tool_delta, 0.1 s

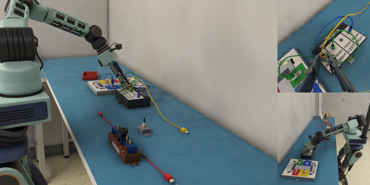R -56 406 1438, 56 82 -8, -14 0 -99, 24. Base. Camera 479, 1 30 95, 100 -2 0

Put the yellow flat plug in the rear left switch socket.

R500500500500500500502 B500500500
